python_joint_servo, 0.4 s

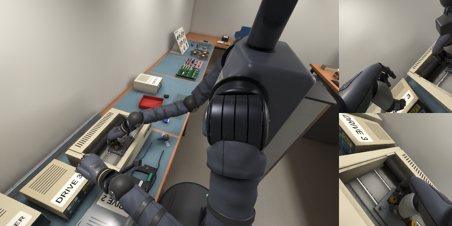R joints 24 2 -51 77 0 -59 34, 519 60 60, 0 0 -100, 94 34 0, 11, tips 12 30 125, 18 67 125, 7 45 70, -10 42 61, -22 41 56. L joints -19 31 -4 116 17 -21 6, 487 262 181, 57 -6 -82, -78 26 -56, 40, tips 15 -9 124, 15 -84 126, 6 -44 74, -10 -40 66, -22 -39 60. Torso joints 864. Base. Camera 130 491 764, 21 -74 -63, -93 -35 10
right.servo_j([0.419, 0.030, -0.892, 1.342, -0.002, -1.030, 0.592])
right.gripper.move(0.011)
right.move_thumb(0.012, 0.030, 0.125)
right.move_index(0.018, 0.067, 0.125)
right.move_middle(0.007, 0.045, 0.070)
right.move_ring(-0.010, 0.042, 0.061)
right.move_little(-0.022, 0.041, 0.056)
left.servo_j([-0.328, 0.547, -0.076, 2.028, 0.288, -0.363, 0.100])
left.gripper.move(0.040)
left.move_thumb(0.015, -0.009, 0.124)
left.move_index(0.015, -0.084, 0.126)
left.move_middle(0.006, -0.044, 0.074)
left.move_ring(-0.010, -0.040, 0.066)
left.move_little(-0.022, -0.039, 0.060)
torso.move(0.864)
base.move(0.000, 0.000, 0.000)

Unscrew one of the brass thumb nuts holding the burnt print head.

right.gripper.move(0.000)
right.move_thumb(0.014, 0.052, 0.118)
right.move_index(0.018, 0.044, 0.119)
right.move_little(-0.021, 0.041, 0.055)
left.gripper.move(0.039)
left.move_index(0.015, -0.085, 0.126)
left.move_little(-0.021, -0.039, 0.060)
